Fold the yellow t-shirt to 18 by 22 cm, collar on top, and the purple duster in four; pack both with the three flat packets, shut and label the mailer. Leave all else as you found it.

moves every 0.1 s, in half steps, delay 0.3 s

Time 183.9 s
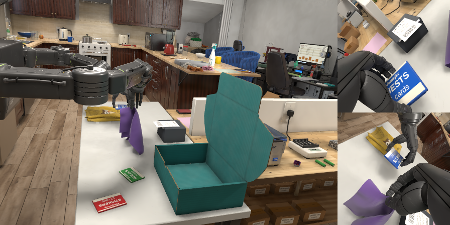C518 R470582511500600501470499596000t513537603i518549605m504547604r489543602l477545592e452541420 L450597555502600501402502478059t512496604i517425605m503424605r489427602l477428592e361547587

R514476501
R501492496
R487508492
R470524484
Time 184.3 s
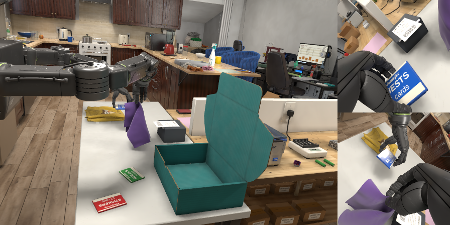C518 R474577512500600501470499596000t513537603i518549605m504547604r489543602l477545592e451539423 L450597555502600501402502478059t512496604i517425605m503424605r489427602l477428592e361547587

R457536478
R451544477
R450546476e503516460
R450550476e501516462
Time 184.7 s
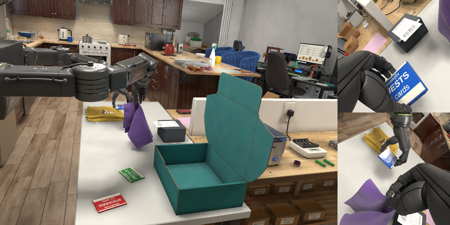C518 R470579510500600501470499596000t513537603i518549605m504547604r489543602l477545592e452540420 L450597555502600501402502478059t512496604i517425605m503424605r489427602l477428592e361547587

R448550476
R448550476
R449550478
R449550478
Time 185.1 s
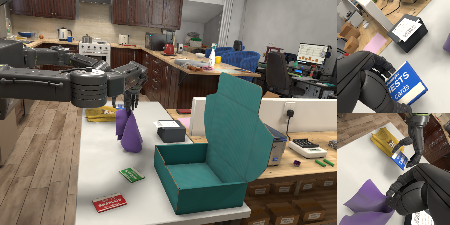C518 R464586507500600501471499596000t513537603i518549605m504547604r489543602l477545592e452542415 L450597555502600501402502478059t512496604i517425605m503424605r489427602l477428592e360547587

R451550479
R451550479
R453552481e497518481
R453554481e497518483
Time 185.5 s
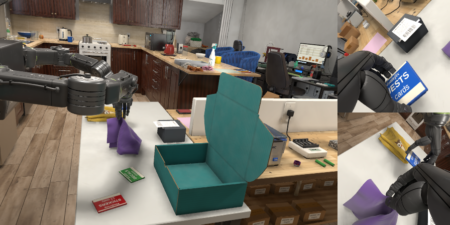C518 R455595504500600501471499596000t513537603i518549605m504547604r489543602l477545592e452545409 L450597555502600501402502478059t512496604i517425605m503424605r489427602l477428592e360547587

R453552481e497520485
R453554481e497522485
R453554481e496524487
R453554481e497520493
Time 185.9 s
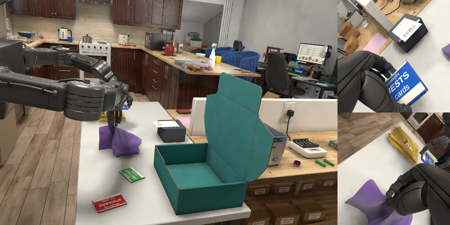C518 R448604501500600501471499596000t513537603i518549605m504547604r489543602l477545592e452548406 L450597555502600501402502478059t512496604i517425605m503424605r489427602l477428592e361547587

R455554481
R458550484
R462546485
R470536488
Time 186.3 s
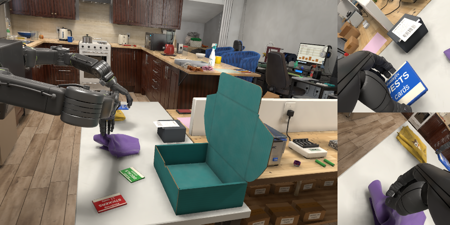C518 R440614498500600501471499596000t513537603i518549605m504547604r489543602l477545592e451553404 L450597554502600501402502478059t512496604i517425605m503424605r489427602l477428592e361547587

R478528490
R485516493
hold
R496502497
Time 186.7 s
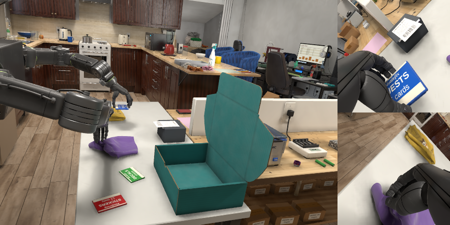C518 R434620496500600501470499596000t513537603i518549605m504547604r489543602l477545592e451556403 L450597554502600501402502478059t512496604i517425605m503424605r489427602l477428592e361547587

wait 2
R498502498t501511495i499491497m500497499
R498506498t500503498i499495498m500499499r500503500l500503500
R498510498t500493501i500501500m500503501r500507500l500506500
R498512498t500492502r500507500
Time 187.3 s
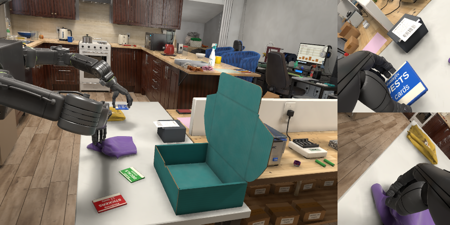C518 R434622496500600501470499596000t513537603i518549605m504547604r489543602l477545592e450557403 L450597555502600501402502478059t512496604i517425605m503424605r489427602l477428592e361547587

R498512498t500486502i500507500m499508501r500508500l500508500
R498510498t500493501i500503500m499503500r500504500l500505500
Rt500492500i500507500m500507500r500507500l500507500
R498502500r500506500l500506500
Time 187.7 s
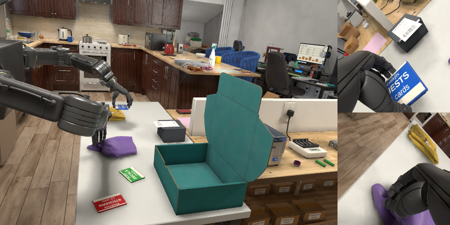C518 R434623496500600501470499596006t513531604i518549605m504549605r489550602l477550592e450558403 L450597554502600501402502478059t512496604i517425605m503424605r489427602l477428592e361547587

hold
Rm500502500
hold
Rt500498500i500502500m500502500r500502500l500502500
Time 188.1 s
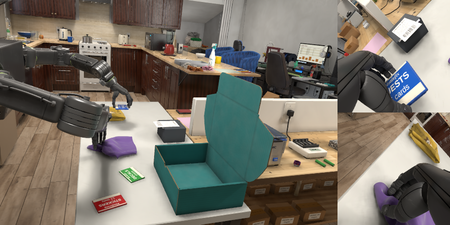C518 R434624496500600501470499596021t513523605i518556605m503556605r489556602l476557592e450559403 L450597554502600501402502478059t512496604i517425605m503424605r489427602l477428592e361547587

Rt500497500i500503500m500503500r500503500l500504500
Rt500497500
hold
hold
hold
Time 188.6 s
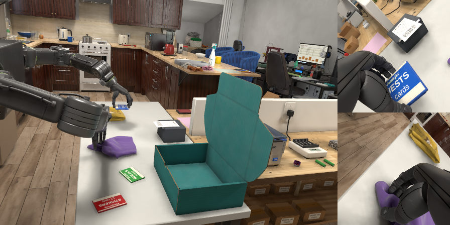C518 R434624496500600501470499596029t513519604i518560605m504560605r489561602l476563592e450559403 L450597554502600501402502478059t512496604i517425605m503424605r489427602l477428592e361547587

R498480498500504500500t500497500i500503500m500503500r500503500l500503500
R500458498500508500500m500502500r500502500l500502500
R500436498498514500500t500492500i500507500m500507500r500507500l501506500
R502428498498520500500t500498500i500502500m500502500r500502500l501502500
R502438500500526500500t500494500i500506500m500506500r500506500l500506500
R504454501500532498500t500498500i500502500m500502500r500502500l500502500e503474494
